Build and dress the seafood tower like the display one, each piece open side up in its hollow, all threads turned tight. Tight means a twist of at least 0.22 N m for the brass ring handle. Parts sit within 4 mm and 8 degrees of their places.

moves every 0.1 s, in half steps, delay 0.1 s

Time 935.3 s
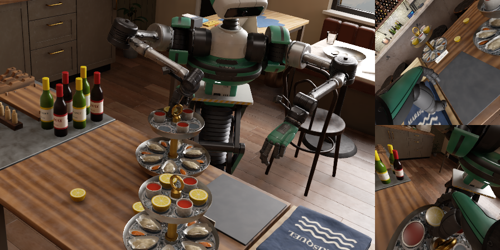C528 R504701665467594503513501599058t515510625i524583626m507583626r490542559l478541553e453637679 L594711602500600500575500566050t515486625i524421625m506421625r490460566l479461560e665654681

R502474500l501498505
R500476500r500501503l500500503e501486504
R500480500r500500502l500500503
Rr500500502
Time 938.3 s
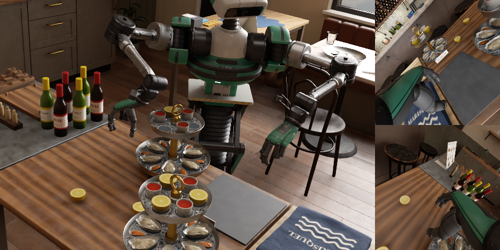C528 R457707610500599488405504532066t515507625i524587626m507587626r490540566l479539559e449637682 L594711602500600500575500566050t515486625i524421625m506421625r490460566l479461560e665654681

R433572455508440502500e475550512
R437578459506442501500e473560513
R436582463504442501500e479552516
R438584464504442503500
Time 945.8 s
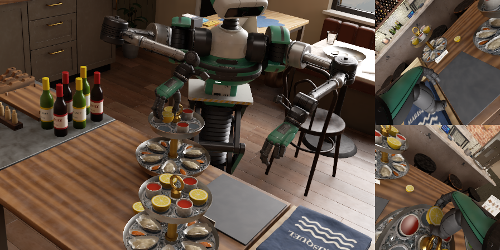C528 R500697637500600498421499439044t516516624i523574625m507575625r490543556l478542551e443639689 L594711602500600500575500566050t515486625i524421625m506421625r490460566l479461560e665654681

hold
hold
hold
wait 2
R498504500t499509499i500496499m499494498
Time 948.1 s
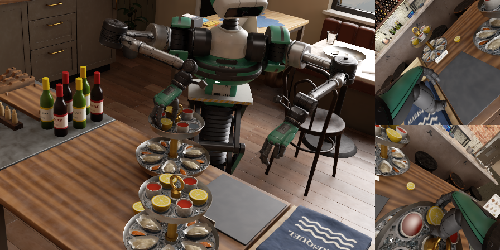C528 R499703637500600498421499439044t515515624i524574625m506574625r490543556l478542551e443641688 L594711602500600500575500566050t515486625i524421625m506421625r490460566l479461560e665654681

hold
R500500500
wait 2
Rt500505500i500498500m500497500
R500498500t501500500i500499500m500499500
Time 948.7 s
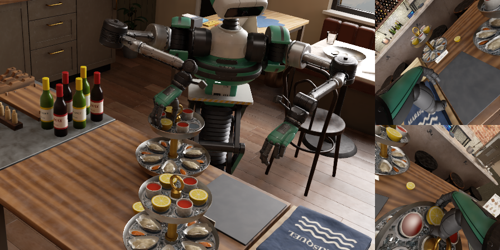C528 R499703637500600499421500439044t515515624i524574625m506574625r490543556l478542551e443641688 L594711602500600500575500566050t515486625i524421625m506421625r490460566l479461560e665654681

R500496500t500499500i500501500m500501500
Rt500499500i500502500m500502500
Rt500499500i500503500m500502500
R500498500t500498500i500503500m500503500
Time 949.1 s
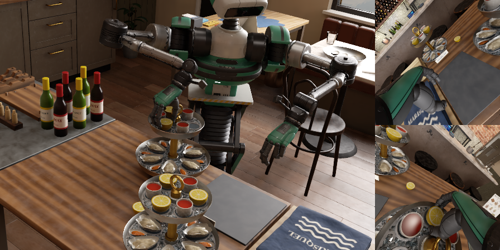C528 R499703637500600499421500439048t515513624i524576625m506577625r490543556l478542551e443641688 L594711602500600500575500566050t515486625i524421625m506421625r490460566l479461560e665654681

R500490500t500494500i500507500m500506500r500499504l500499502
R500482500t500496500m500506500l501498505
R500476500t500498500r500497504l500499504
R502472500t500501500r500499505e499482506
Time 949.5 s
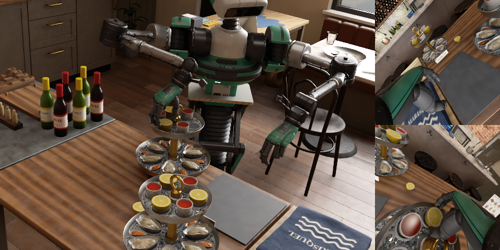C528 R499701637500600499421500439059t515509624i524583626m506583625r490542560l478540555e443640689 L594711602500600500575500566050t515486625i524421625m506421625r490460566l479461560e665654681

R500476500r500499505l500500502e501486504
R500482500r500500504
R500490500l501500502
Rr500500501
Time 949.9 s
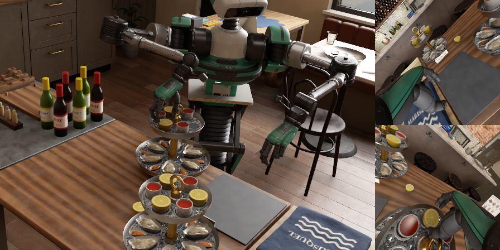C528 R499696637500600499421500439059t515510624i524583625m506583625r490540565l478540557e443638689 L594711602500600500575500566050t515486625i524421625m506421625r490460566l479461560e666654681

Rr500500501l500500502
hold
hold
Rl501499501
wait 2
R494498480500494500500t500497500i500504500m500504500
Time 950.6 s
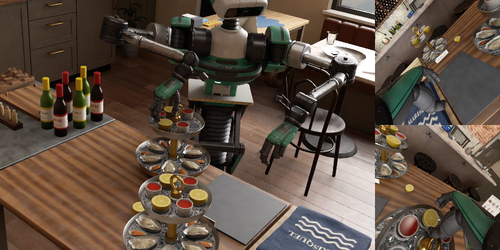C528 R499696637500600499421500439059t515510624i524583625m506583625r490540566l479539560e443638689 L594711602500600500575500566050t515486625i524421625m506421625r490460566l479461560e666654681

R488498457500488500500
R482498433500480500500
R479498417498474500500
R475498406498472500500t500499500
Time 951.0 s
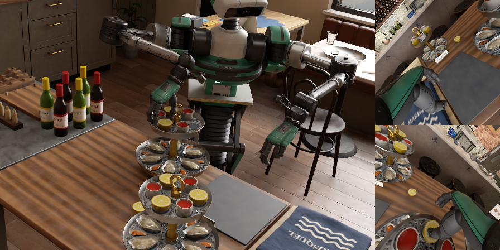C528 R496696624500600500430500429065t515507624i524587625m506587625r490540566l479539560e442639690 L594711602500600500575500566050t515486625i524421625m506421625r490460566l479461560e665654681

R474498401498470500500
R474504401498468500500e508498489
R474514403498466500500
R476534412498464500500
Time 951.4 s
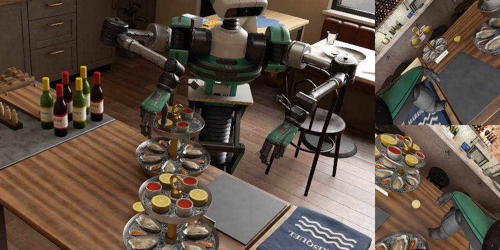C528 R490697603500600500448500414066t515506624i524587625m506587625r490540566l479539560e444640687 L594711602500600500575500566050t515486625i524421625m506421625r490460566l479461560e666654681

R480560425498464500500
R485580442496464499500
R490592457496466499500
R492598468498468500500
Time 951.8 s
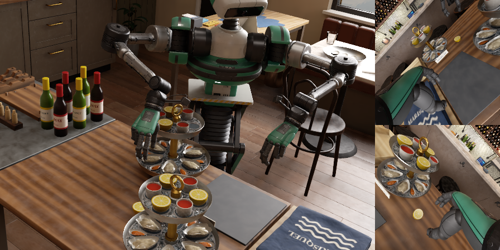C528 R487712590500600499472499404066t515506624i524587625m506587625r490540566l479539560e446646683 L594711602500600500575500566050t515486625i524421625m506421625r490460566l479461560e665654681

R493598472498468500500
R493600474498468498500
R495600475498470498500
R494596477498472500500e525536474
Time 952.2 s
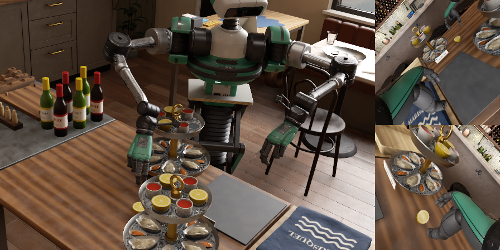C528 R485733583500600499495499400066t515506624i524587625m506587625r490540566l479539560e449655679 L594711602500600500575500566050t515486625i524421625m506421625r490460566l479461560e665654681

R496588481498476500500
R498570487498486500500
R499554496498494500500
R500528500
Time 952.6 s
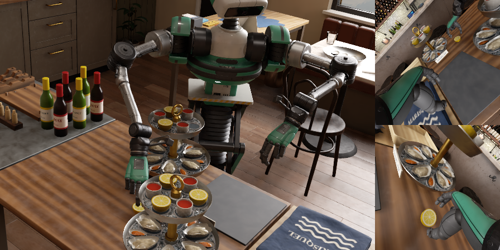C528 R484749580500600499507499400066t515506624i524587625m506587625r490540566l479539560e454661675 L594711602500600500575500566050t515486625i524421625m506421625r490460566l479461560e665654681

hold
R500500500500500500500
hold
hold
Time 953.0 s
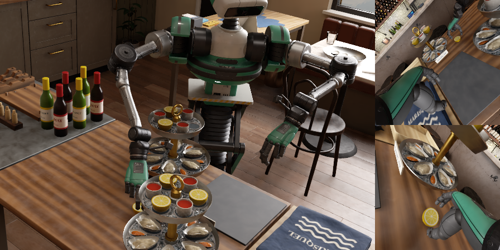C528 R484750580500600498507498400066t515506624i524587625m506587625r490540566l479539560e454662675 L594711602500600500575500566050t515486625i524421625m506421625r490460566l479461560e665654681

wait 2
R500506500
R502516500
R502526500
R502530500
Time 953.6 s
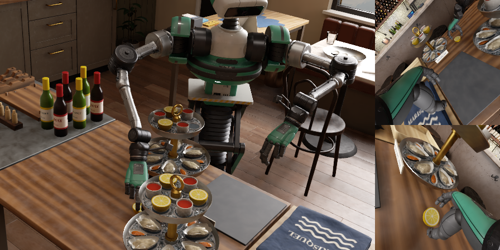C528 R484752580500600498507498400066t515506624i524587625m506587625r490540566l479539560e455664674 L594711602500600500575500566050t515486625i524421625m506421625r490460566l479461560e665654681

R500526502
R500518502500500500500
hold
R500502500
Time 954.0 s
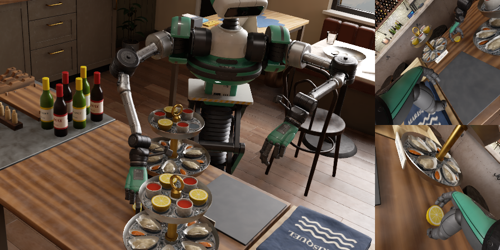C528 R484757580500600499507499400066t515506624i524587625m506587625r490540566l479539560e456666673 L594711602500600500575500566050t515486625i524421625m506421625r490460566l479461560e665654681

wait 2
Rt500503500i500498500m500497500
Rt500505500i500495500m500495500
Rt500505500
Rt500505500i500495500m500495500
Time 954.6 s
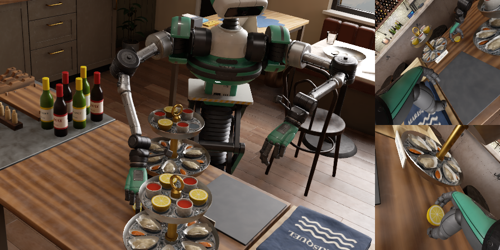C528 R484757580500600499507499400058t515510624i524583625m506583625r490540566l479539560e456666673 L594711602500600500575500566050t515486625i524421625m506421625r490460566l479461560e665654681

Rt500504500i500495500m500495500
Rt500504500i500495500m500495500
Rt500504500i500495500m500495500
Rt500504500i500495500m500495500
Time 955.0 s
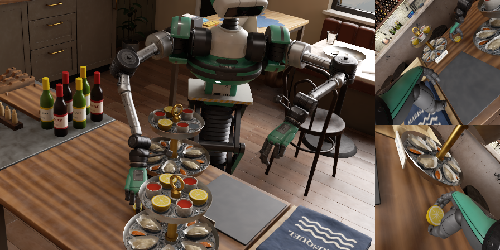C528 R484757580500600499507499400048t515514625i524577626m506578625r490540566l479539560e456666673 L594711602500600500575500566050t515486625i524421625m506421625r490460566l479461560e665654681

Rt499500500i500499500m501500500
Rt500505500i499499500m500499500r500500499l500500499
Rt501510499i499497499m500497499r500500497l500500497
Rt501511499i499496499m500496499l501500497
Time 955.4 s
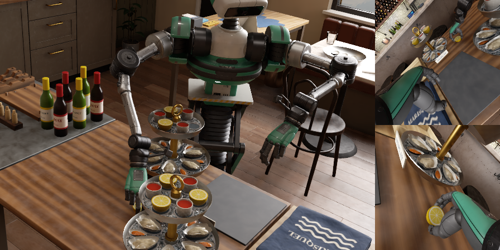C528 R484757580500600499507499400046t515516625i524577626m506577625r490540565l479539559e456666673 L594711602500600500575500566050t515486625i524421625m506421625r490460566l479461560e665654681

Rt501511499i500493499m500494499r500500497
Rr500500497l501501497
Rm500494499
Rr500500497l500500498
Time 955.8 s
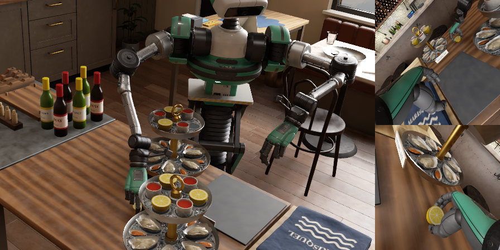C528 R484757580500600499507499400044t515516625i524575625m506576625r490540561l479540555e456666673 L594711602500600500575500566050t515486625i524421625m506421625r490460566l479461560e665654681

Rr500500497l500500498
R500494500
R500476500500502500500r500501498l500501498
R500452500502506500500
R504424499504522499500
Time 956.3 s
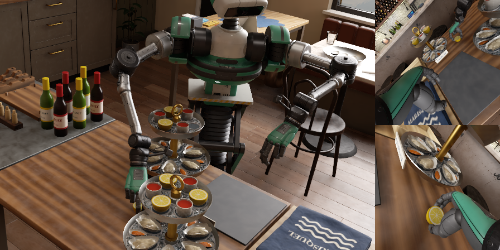C528 R484753580500600499505499400044t515516625i524575625m506575625r490540558l479540552e455663674 L594711602500600500575500566050t515486625i524421625m506421625r490460566l479461560e665654681

R509404498504540499500t501510498r500501499l500501499
R509396498506552499500e501450496
R511398498506558499500e512450488
R514400501508560500500r499501499
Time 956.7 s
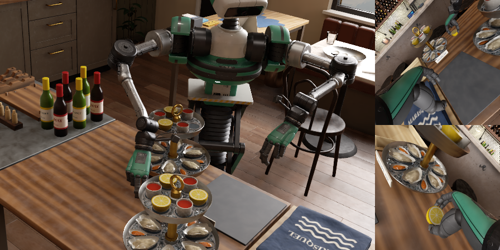C528 R486734580502600502476503403044t516516624i524575625m506575625r490541557l478541551e454654674 L594711602500600500575500566050t515486625i524421625m506421625r490460566l479461560e665654681

R517404505508560500500
R522406510506560499500
R528410515506560499500
R536420525506560499500
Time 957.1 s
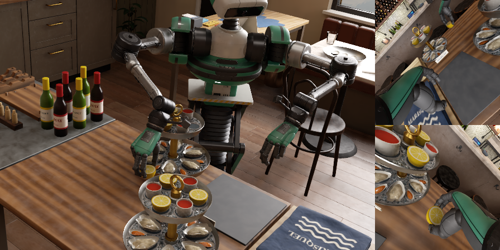C528 R490715582506600505437507423044t516516624i524575625m506575625r490542556l478542551e460645670 L594711602500600500575500566050t515486625i524421625m506421625r490460566l479461560e665654681

R541432532506560499500
R542448537507560497500
R541460540505560497500
R542472545505560497500
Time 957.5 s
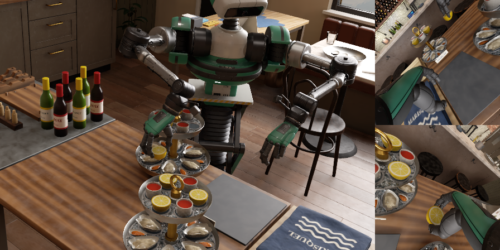C528 R498702589511599505410512457044t516516624i524575625m506575625r490542556l478542551e468641667 L594711602500600500575500566050t515486625i524421625m506421625r490460566l479461560e665654681

R542478547503560496500
R542482549503560494500e526490491
R541486551501560494500e523482494
R541490551501560496500e527470497
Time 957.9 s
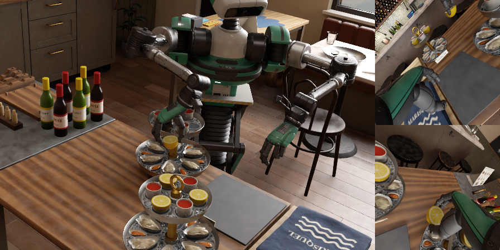C528 R507697599516599501401516500044t516516624i524575625m506575625r490542556l478542551e473638665 L594711602500600500575500566050t515486625i524421625m506421625r490460566l479461560e665654681

R541492553501560496500e525470499
R541492553499560496500e520472500
R541490551499560496500e516474503
R541490551499560496500e512480502
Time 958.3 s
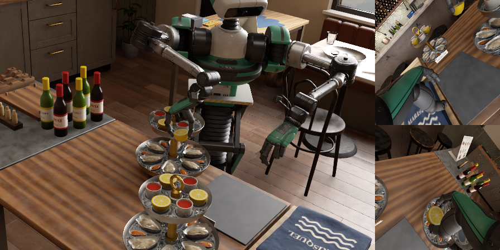C528 R516695609517598492411519541044t516516624i524575625m506575625r490542556l478542551e477631665 L594711602500600500575500566050t515486625i524421625m506421625r490460566l479461560e665654681

R541492553499560496500
R541492551498560498500
R540492548498560498500
R536492548498560498500
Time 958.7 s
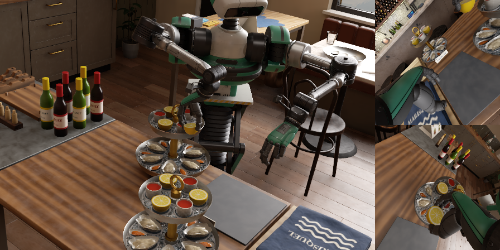C528 R525693619514598483437522575044t516516624i524575625m506575625r490542556l478542551e477630666 L594711602500600500575500566050t515486625i524421625m506421625r490460566l479461560e665654681

R528492544500562500500
R523494541502562500500
R519496540504560499500
R513496537504560499500
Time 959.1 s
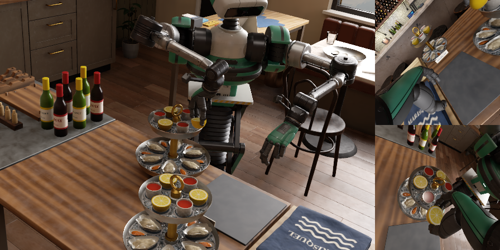C528 R530692628505598478476522594044t516516624i524575625m506575625r490542556l478542551e474629667 L594711602500600500575500566050t515486625i524421625m506421625r490460566l479461560e665654681

R508494532506560499500
R503494529508558500500
R497496528508558500500
R493498527509558498500
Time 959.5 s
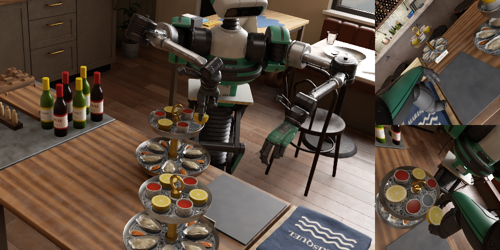C528 R531691635497598483519518597044t516516624i524575625m506575625r490542556l478542551e468629670 L594711602500600500575500566050t515486625i524421625m506421625r490460566l479461560e665654681

R491498525509558496500
R487498524509558494500
R487498524509558494500
R487500524509558494500
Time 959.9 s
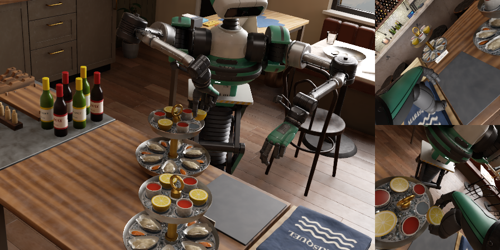C528 R529691641495599491558510581044t516516624i524575625m506575625r490542556l478542551e457631677 L594711602500600500575500566050t515486625i524421625m506421625r490460566l479461560e665654681

R488502522507558493500
R488504522506556491500
R490510522506552491500
R493522517503536494500e467512536
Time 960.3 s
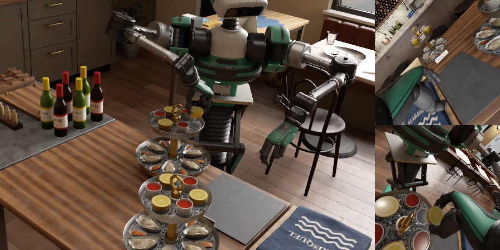C528 R527692646499600498587502550044t516516624i524575625m506575625r490542556l478542551e446634687 L594711602500600500575500566050t515486625i524421625m506421625r490460566l479461560e665654681

R496530509500518498500e487506516
R500522502500506498500
hold
hold
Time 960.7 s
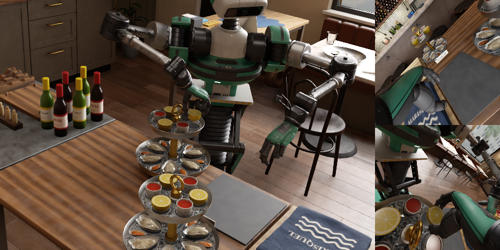C528 R526697647501600500593499538044t516516624i524575625m506575625r490542556l478542551e443635690 L594711602500600500575500566050t515486625i524421625m506421625r490460566l479461560e665654681

hold
hold
hold
hold
R500504500
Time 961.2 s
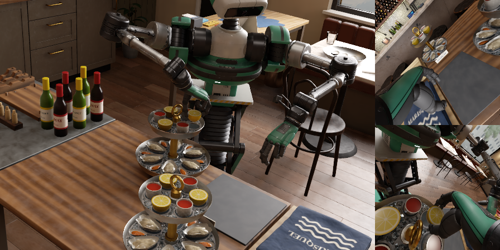C528 R526697647501600499592499538044t516516624i524575625m506575625r490542556l478542551e444635690 L594711602500600500575500566050t515486625i524421625m506421625r490460566l479461560e665654681

R500510502500500502500
R499516504
R499518504
R500520502
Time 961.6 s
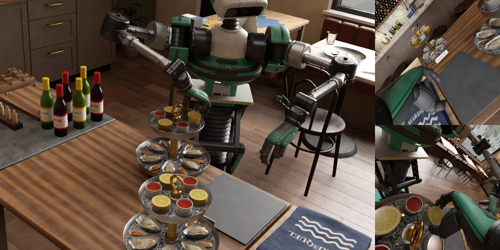C528 R526699647500600499592500538044t516516624i524575625m506575625r490542556l478542551e444636689 L594711602500600500575500566050t515486625i524421625m506421625r490460566l479461560e665654681

R500518502
R500514500
R500510500
hold
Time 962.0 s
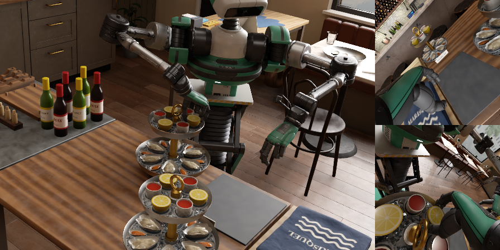C528 R526703647500600499592500538044t516516624i524575625m506575625r490542556l478542551e444637689 L594711602500600500575500566050t515486625i524421625m506421625r490460566l479461560e665654681

hold
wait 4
R502498500
R504498499
hold
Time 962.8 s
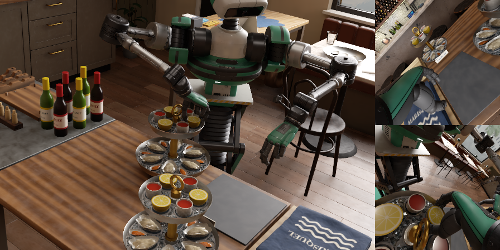C528 R526703648500600499592500538044t516516624i524575625m506575625r490542556l478542551e444637688 L594711602500600500575500566050t515486625i524421625m506421625r490460566l479461560e665654681

hold
R500500500
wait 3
Rt500505500i500498500m500497499
R500498500t500499500i500499500m500499500
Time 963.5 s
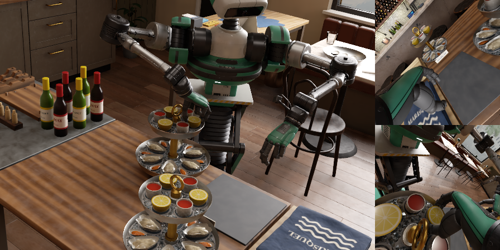C528 R526703647500600499592500538044t516516624i524575625m506575625r490542556l478542551e444637688 L594711602500600500575500566050t515486625i524421625m506421625r490460566l479461560e665654681

Ri500501500m500501500
Rt500499500i500502500m500502500
Rt500499500i500503500m500503500
R500496500t500498500i500503500m500503500
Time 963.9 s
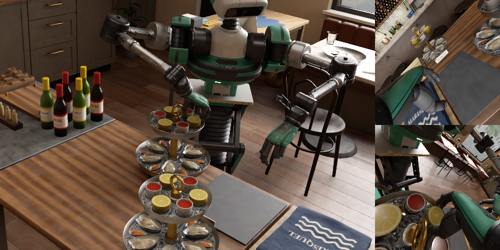C528 R526703647500600499592500538048t515514624i524577625m506577625r490542556l478542551e444637688 L594711602500600500575500566050t515486625i524421625m506421625r490460566l479461560e665654681

R500490500t500495500i500506500m500506500r500499503l500499501
R500482500l501498505
R500476502t500498500r501497504l500499504
R500472500r500499506
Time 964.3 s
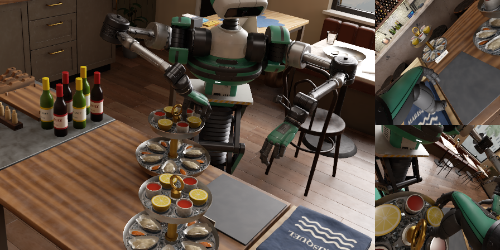C528 R526701647500600499592500538058t515510624i524583625m506583625r490541559l478540554e444636689 L594711602500600500575500566050t515486625i524421625m506421625r490460566l479461560e665654681

R500476500i499501500l500500502
R500482500
R500490500r500500502
Rr500500502l500500502
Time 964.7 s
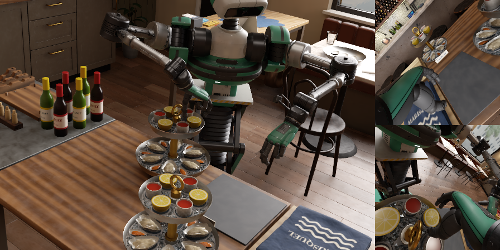C528 R526696647500600499592500538059t515510624i523584625m506584625r490540565l478540557e444635689 L594711602500600500575500566050t515486625i524421625m506421625r490460566l479461560e665654681

hold
hold
Rl501500501
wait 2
R500478500t500495500i500505500m500506500l500499501
R500454500t500490500i500510500m500510500
